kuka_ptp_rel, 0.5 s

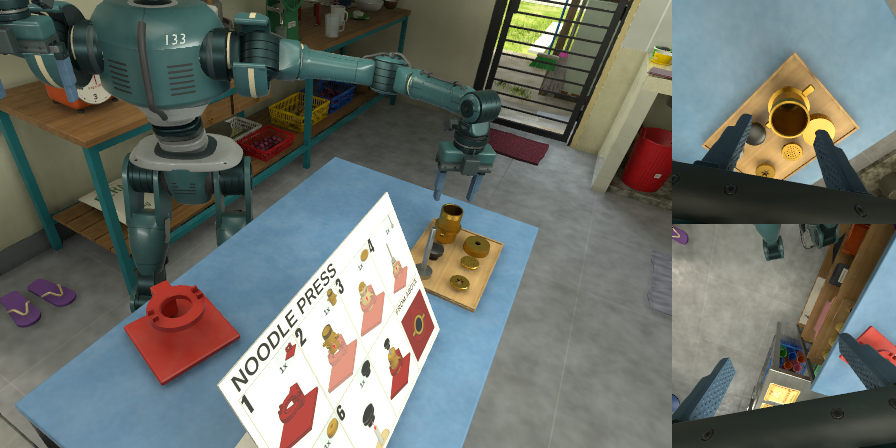R joints 131 41 -94 115 -52 97 -104, 327 -133 348, 0 0 -100, 0 100 0, 110. L joints 128 102 -118 77 81 -98 -24, 282 672 133, 0 -1 -100, 0 100 -1, 66. Torso joints 449. Base. Camera 1084 329 662, -79 8 -61, 5 100 7

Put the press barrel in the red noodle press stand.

R: PTP_REL {A1 -0.01, A2 -0.08, A3 -0.01, A4 -0.06, A5 -0.01, A6 0.00, A7 0.00}
L: PTP_REL {A1 -1.12, A2 -0.50, A3 -2.12, A4 -1.27, A5 0.91, A6 3.10, A7 -0.54}
